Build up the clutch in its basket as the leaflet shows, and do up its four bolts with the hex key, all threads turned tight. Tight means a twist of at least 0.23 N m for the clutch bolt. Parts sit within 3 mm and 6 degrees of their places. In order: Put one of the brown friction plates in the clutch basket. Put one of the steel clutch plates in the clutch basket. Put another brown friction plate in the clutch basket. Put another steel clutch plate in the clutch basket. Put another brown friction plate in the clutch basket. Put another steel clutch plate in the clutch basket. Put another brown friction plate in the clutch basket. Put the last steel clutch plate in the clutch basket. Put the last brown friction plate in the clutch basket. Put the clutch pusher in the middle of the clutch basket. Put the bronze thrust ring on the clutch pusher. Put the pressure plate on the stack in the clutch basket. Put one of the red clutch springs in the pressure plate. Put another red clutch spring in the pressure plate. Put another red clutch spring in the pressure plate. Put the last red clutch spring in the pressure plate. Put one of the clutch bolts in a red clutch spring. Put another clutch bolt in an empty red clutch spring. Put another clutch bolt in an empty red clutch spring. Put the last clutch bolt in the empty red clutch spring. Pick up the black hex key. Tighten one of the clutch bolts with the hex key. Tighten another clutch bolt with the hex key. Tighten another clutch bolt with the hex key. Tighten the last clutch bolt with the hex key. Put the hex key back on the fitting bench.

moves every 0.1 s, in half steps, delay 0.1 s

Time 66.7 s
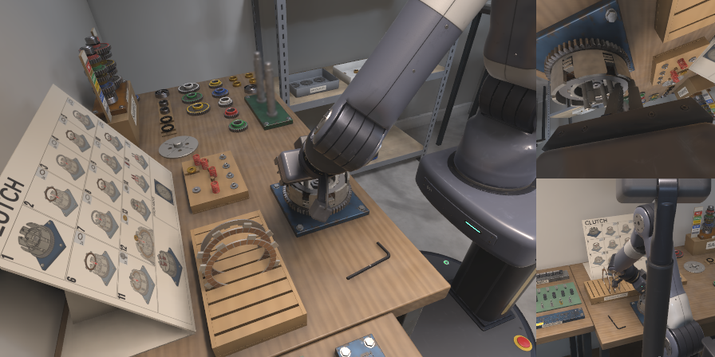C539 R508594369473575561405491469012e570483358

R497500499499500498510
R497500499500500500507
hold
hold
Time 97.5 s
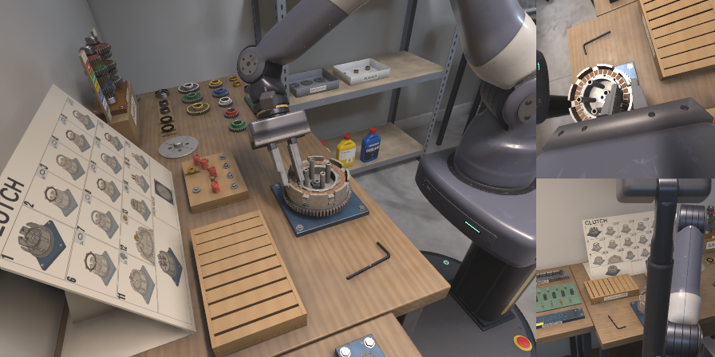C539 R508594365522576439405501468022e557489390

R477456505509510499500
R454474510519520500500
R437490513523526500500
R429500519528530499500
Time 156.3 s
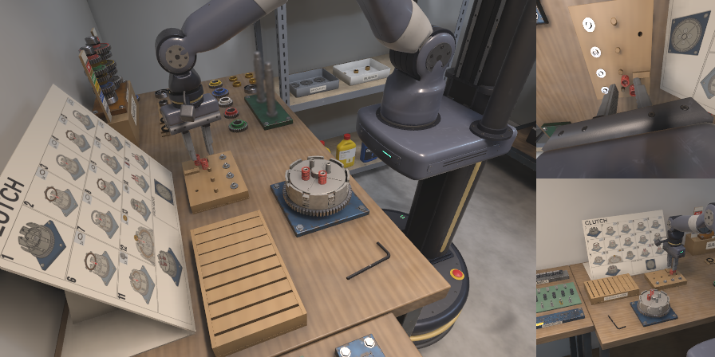C539 R457597399500600500413500451030e529498423

hold
R503498501
R504498500
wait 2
R501498502
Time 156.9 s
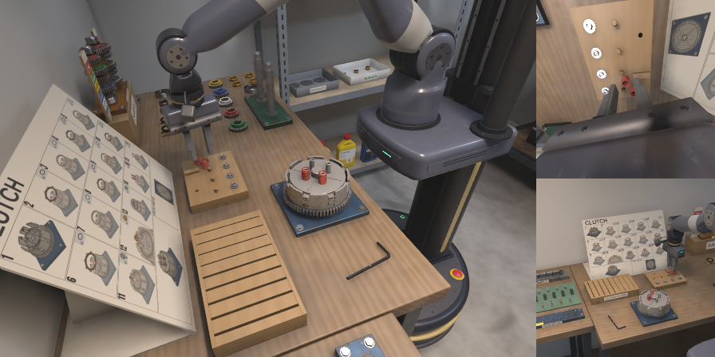C539 R458597399500600500413500451030e529498422

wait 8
R502508503500498500492
R502520503
R502524503500500500500
R501520502
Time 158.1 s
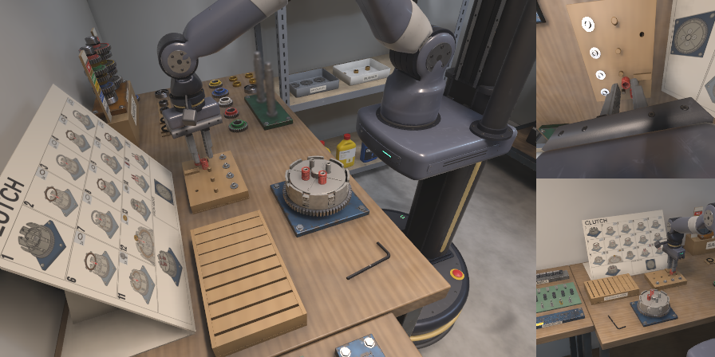C539 R458600399500600500413500450022e528499422

hold
R503502501
R503498501500500500478
hold
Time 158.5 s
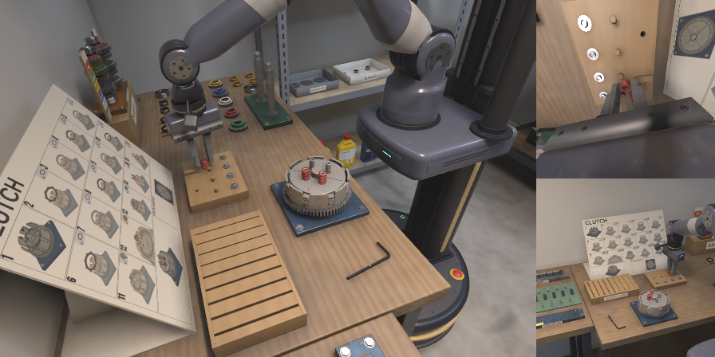C539 R458602399500600500413500451016e527499422

hold
hold
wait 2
R502476503
R506454501500502500500
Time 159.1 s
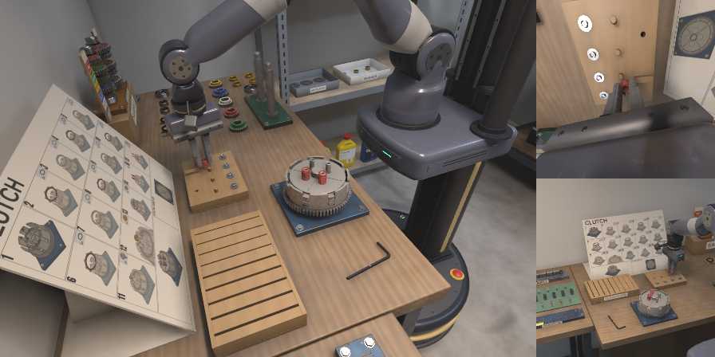C539 R458600399501600500413500451015e528499422

R520436494500508500500
R537426488500516500500
R555418482500524500500
R566418477500530500500
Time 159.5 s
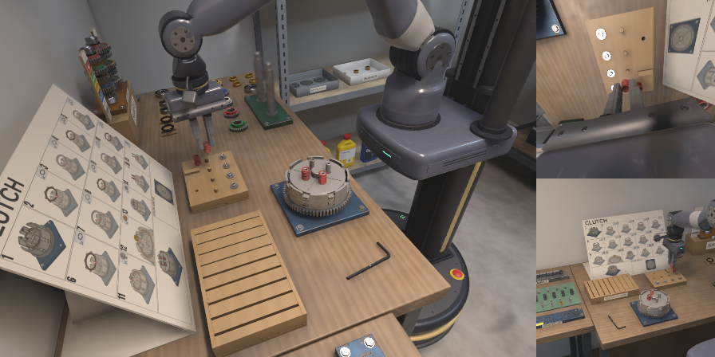C539 R465585397500600500408500461015e537490423

R577430473500536500500
R583446471499540498500
R589468468499540498500
R590490467499540498500
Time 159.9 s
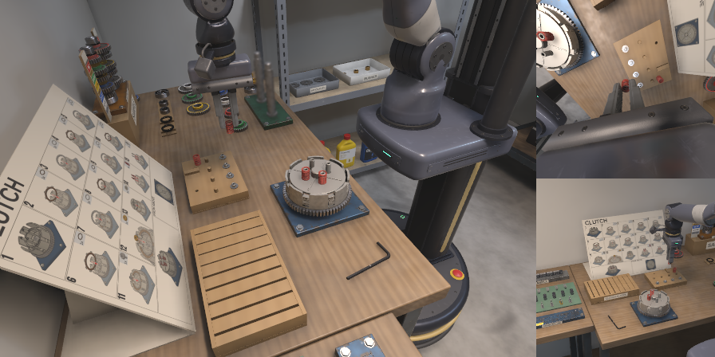C539 R482573390500600500401500488015e552481424

R593506468499542498500
R591516469499542498500
R592520466500544500500
R590522467500544500500
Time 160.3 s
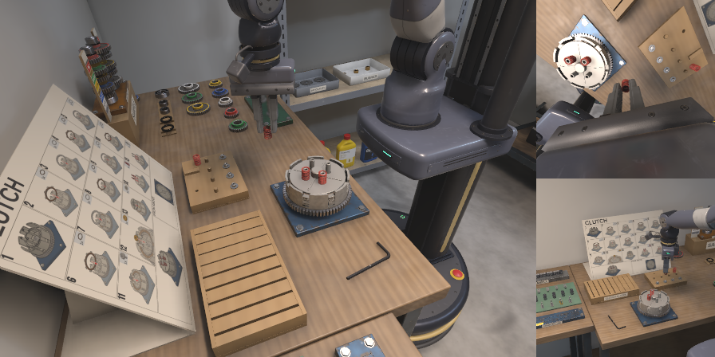C539 R502576382500600500402500520015e564476424

R585520470499540498500
R576520474499534498500
R549524484499522498500
R522526493499510498500
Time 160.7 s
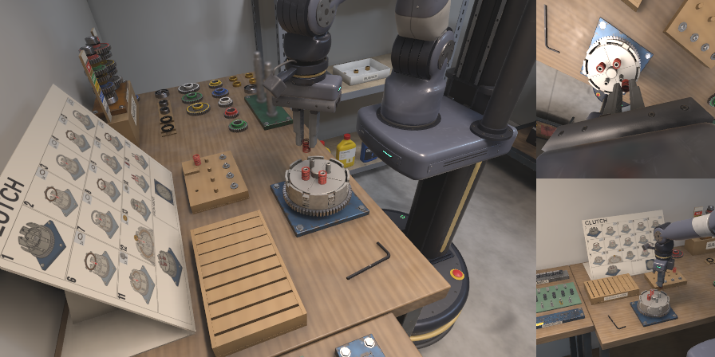C539 R517581376500600500410500543015e570475424

R507518500499504498500
hold
hold
hold
hold
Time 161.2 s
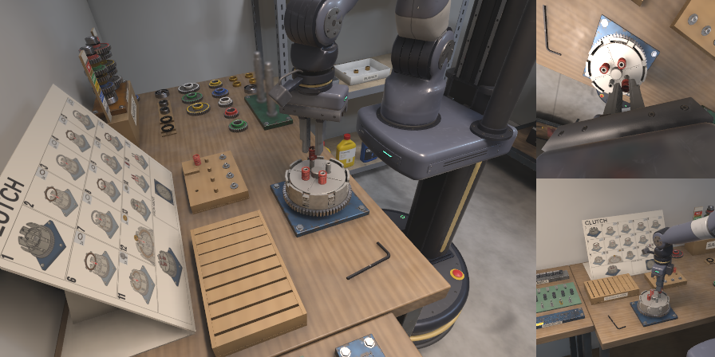C539 R518584376500600500411500545015e569475423

hold
R498500504
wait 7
R500502500
R500504500
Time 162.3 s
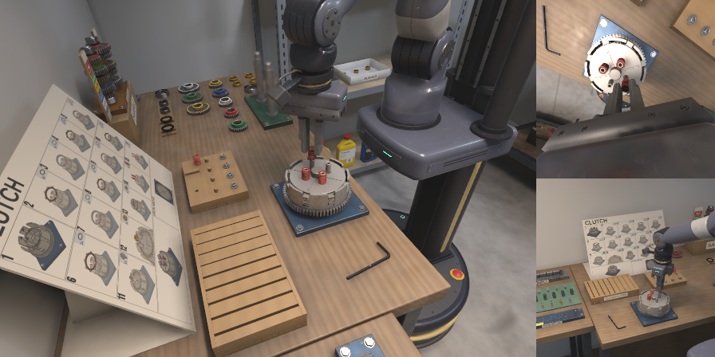C539 R518584376500600500411500545015e569475423

R501504502
R499506503
R499508503
R501500502
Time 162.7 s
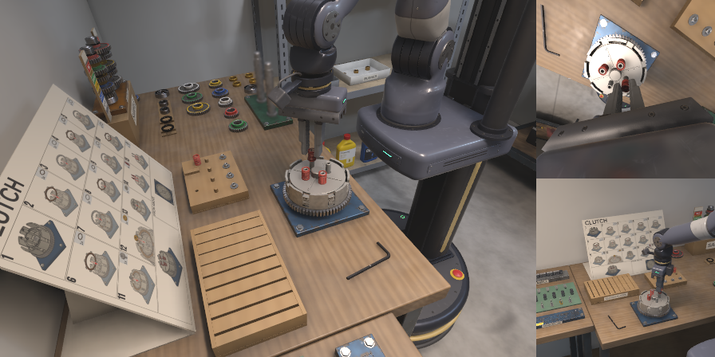C539 R518585376501600500411501545015e568475422

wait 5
R500500504
R499502506501502502500
hold
R498500501
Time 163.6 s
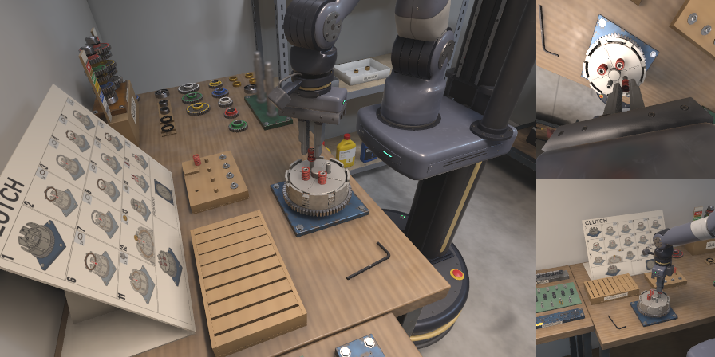C539 R518585377500600500411500545015e568475422

hold
R499498498
hold
R502498499
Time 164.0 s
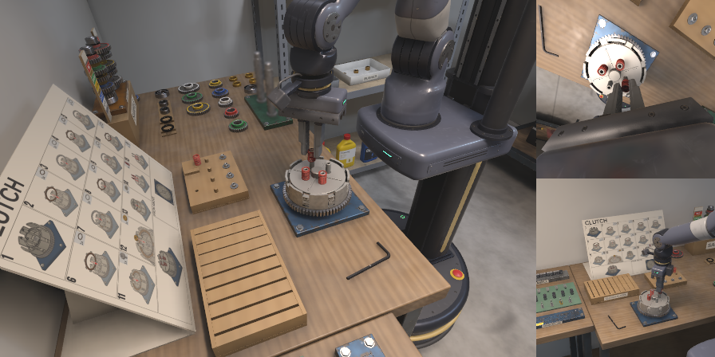C539 R518585376500600501411500545015e568475422

R503498501
R504500502
R502500503
R500500504
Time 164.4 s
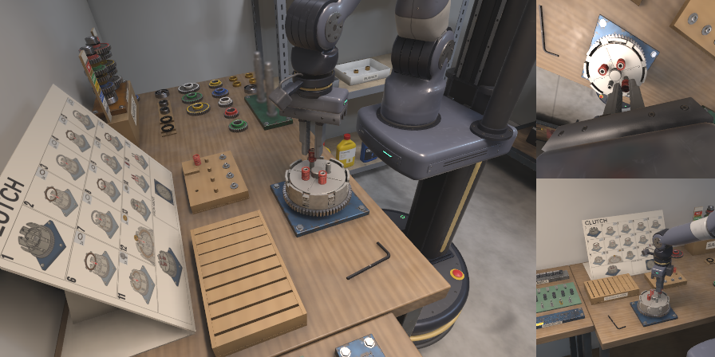C539 R518585376500600500411499545015e568475422

R499498506
hold
R499498503
R500500500
hold
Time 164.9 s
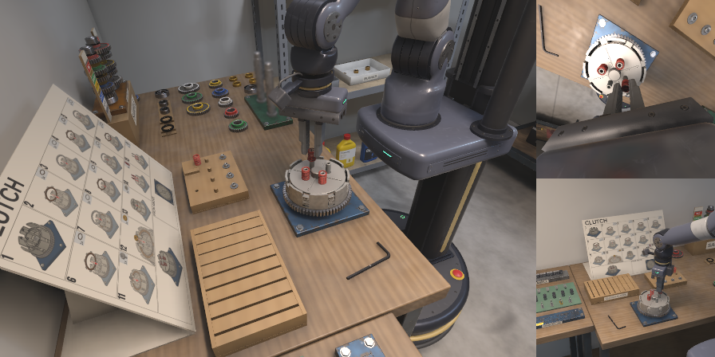C539 R518585377500600500411500545015e568475422

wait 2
R501500502
R501504502
R501508502
R501510502
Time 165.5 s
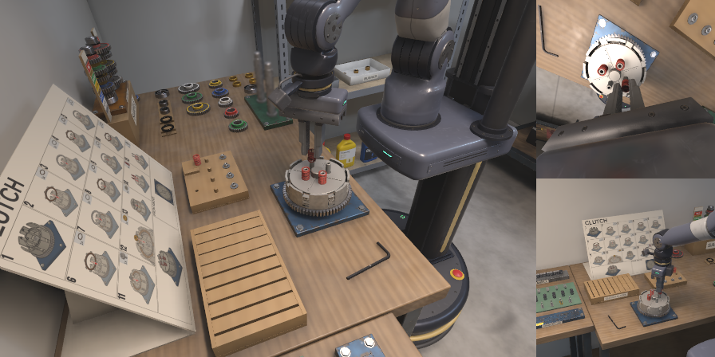C539 R518586376500600500411500545015e568476422

R499510503
R499510503
R501508502
R501508502
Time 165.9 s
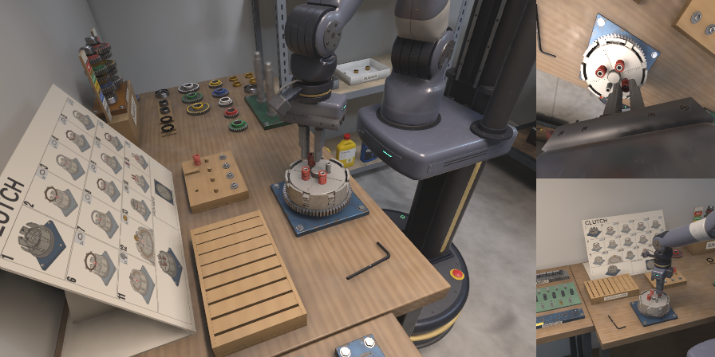C539 R518588377500600500411500545015e567476421

R501508502
R499510503
R500508500500500500510
R500502500500500500507
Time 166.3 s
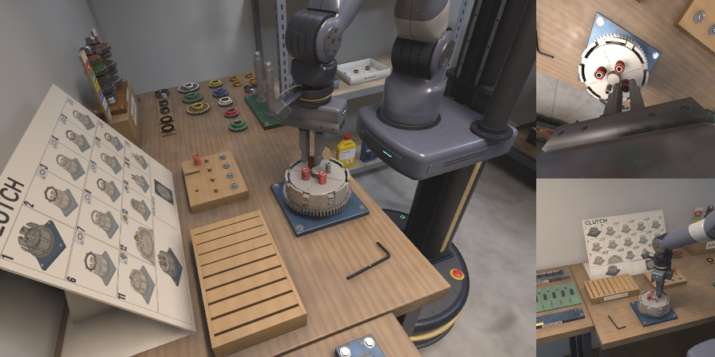C539 R518590377500600500411500545015e566477420

hold
hold
hold
hold
R498482504498500501508
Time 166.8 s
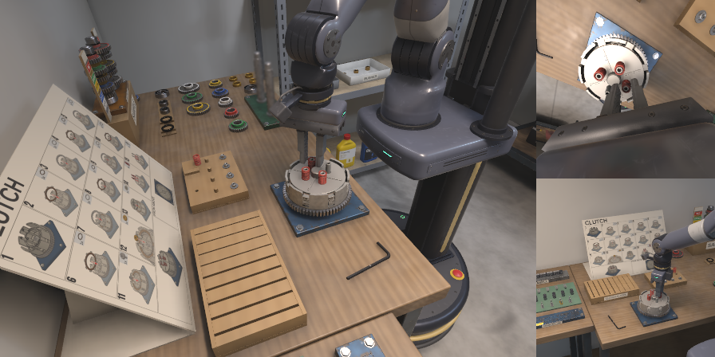C539 R518590376500600501411500545022e566477420

R488466507
R456468520
R423482535
R406496542
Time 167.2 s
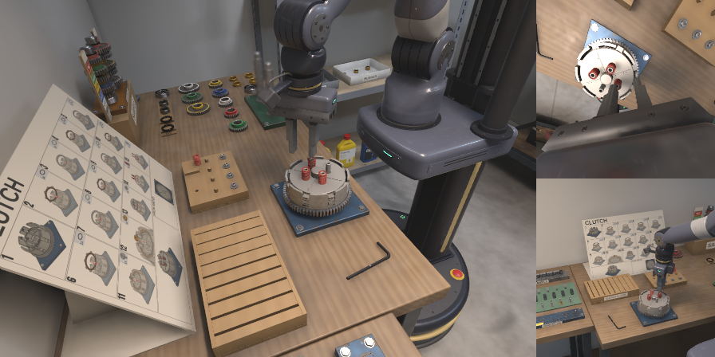C539 R509585380499600500411500545030e564477423

R402504543
R402510543
R403516542
R407522540
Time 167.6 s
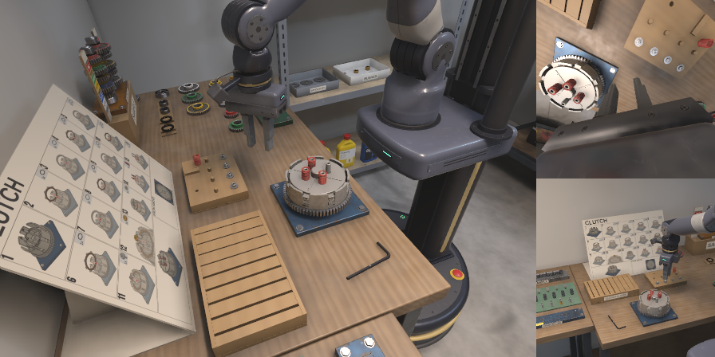C539 R488587389500600500411500545030e551482422

R407524540
R408526541
R410524540
R411524539501500502500
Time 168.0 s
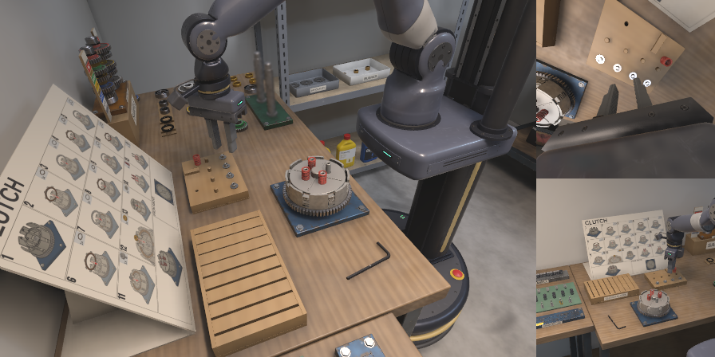C539 R467593398500600500411500545030e536491423

R421520536
R437516528
R458510519
R480504510
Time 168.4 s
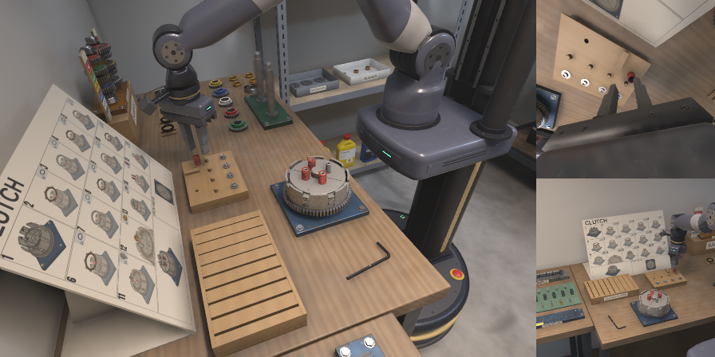C539 R453597404500600500411500545030e526499425

hold
hold
hold
hold
hold
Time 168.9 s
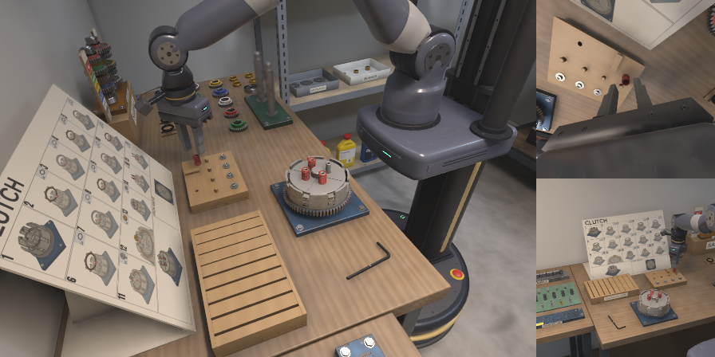C539 R452597404499600500411499545030e526500425

R503498501
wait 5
R501510502500500500492
R499522503
R499524503
R501520502
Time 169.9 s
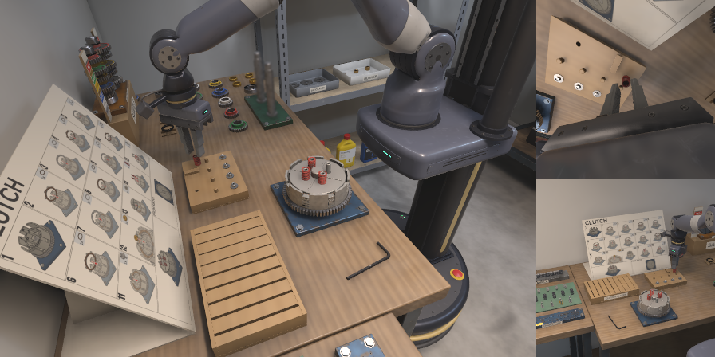C539 R452600404500600500411500545022e525501424

hold
R501502502
hold
R501498502500500500478
R503498501
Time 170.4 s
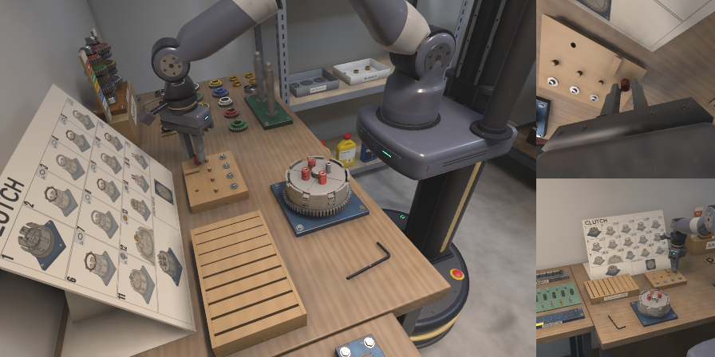C539 R452602404500600500411500545022e524502424

hold
hold
hold
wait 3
R501476502
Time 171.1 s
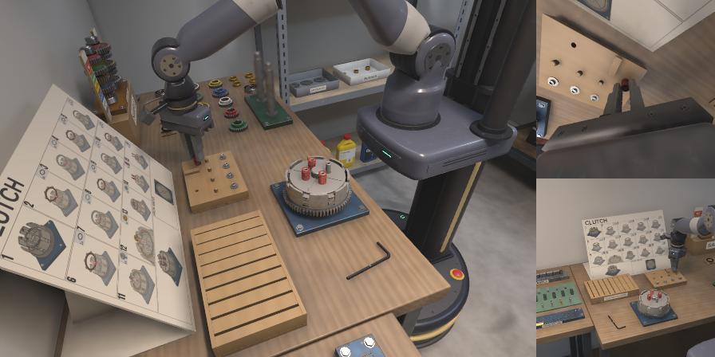C539 R452602404500600500411500545015e524502424

R504452500
R517430497
R530420491
R549418481
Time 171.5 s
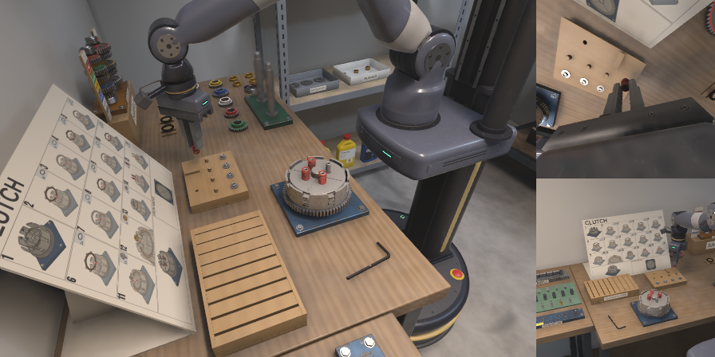C539 R455588403499600500411499545015e530495425

R567430472
R583456467
R593482463
R597496463
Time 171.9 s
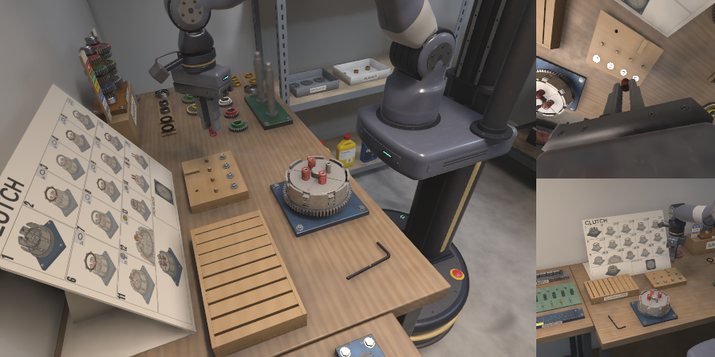C539 R472579396499600500411499545015e545485424

R597500463
R598502460
R596502461
R598502460
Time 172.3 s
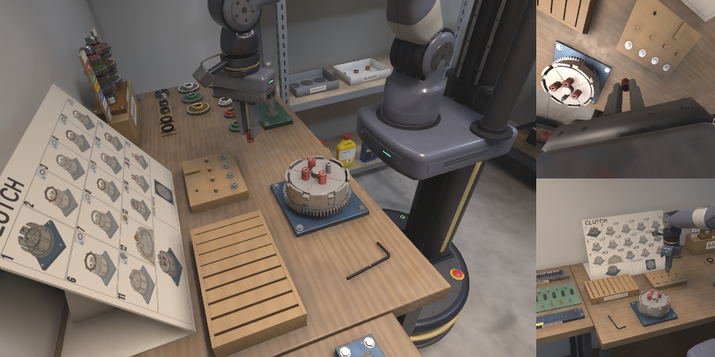C539 R493579387499600501411499545015e557479424

R598502460
R597502463
R594502462
R591504464
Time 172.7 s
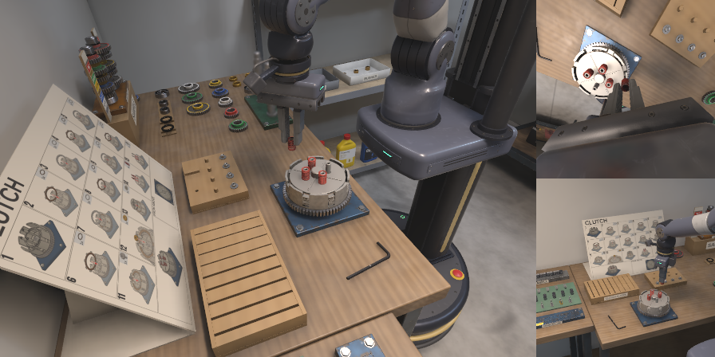C539 R514580378499600501411499545015e569475424

R581506468
R554514480
R524522492
R503516498
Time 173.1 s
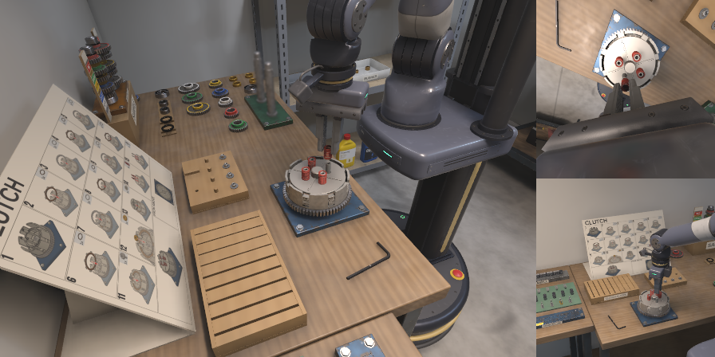C539 R526583373499600501411499545015e573474423

hold
R501500502
hold
hold
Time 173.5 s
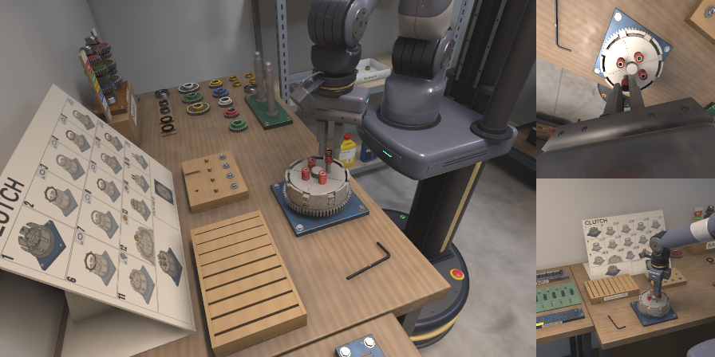C539 R526584373499600501411499545015e572474423

hold
hold
hold
hold
hold
R498500504
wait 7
R501502502
R501504502
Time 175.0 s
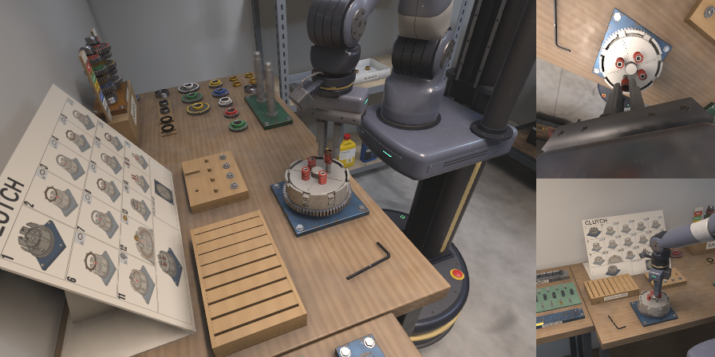C539 R526584373499600500411499545015e572474423

R501504502
R501506502
R501508502
R499508503
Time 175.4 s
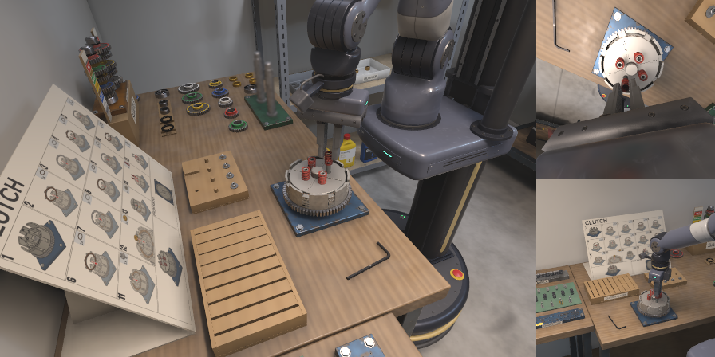C539 R526585373499600501411499545015e572475422

R499508503
R498510501
R500510500
R501508502
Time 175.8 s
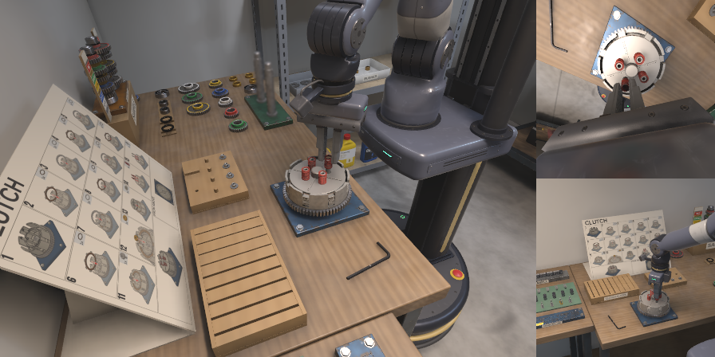C539 R526588373499600501411499545015e570475421

R501508502
R499510503
R499510503
R501506502500500500510
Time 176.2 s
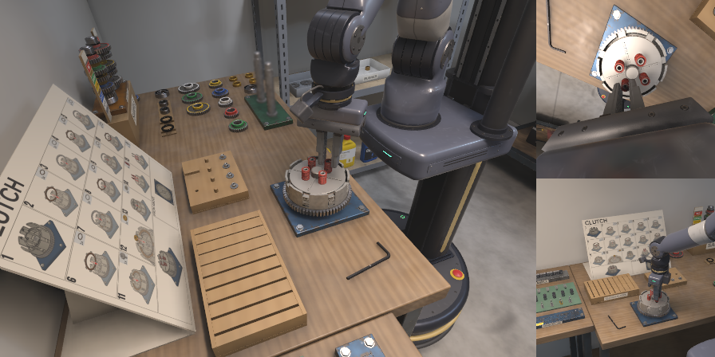C539 R526590373499600501411499545015e570476420

R501502502500500500507
hold
hold
hold
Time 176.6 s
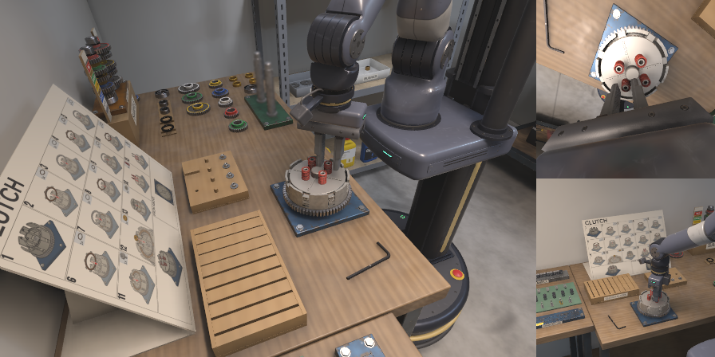C539 R526590373499600501411499545022e569476420

hold
R498480504
R489464505
R459462507
R426468511
R405476515
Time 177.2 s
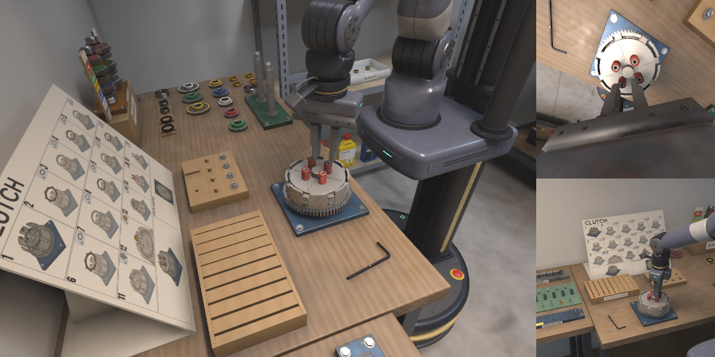C539 R520584374499600500411499545022e568476422

R399486516
R404506516
R408526515
R416546513
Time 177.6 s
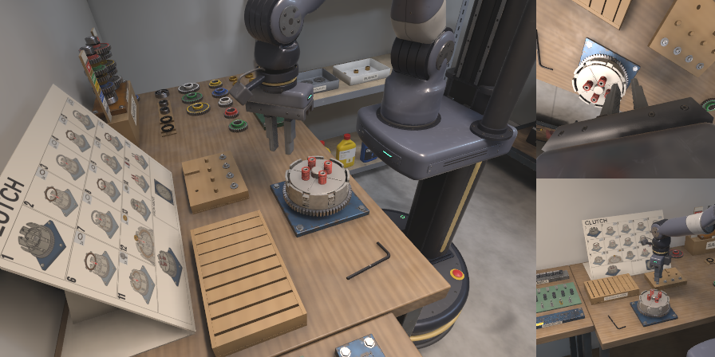C539 R499583377500600500411500545022e555481418

R425558512
R431560510
R438556511
R453542508
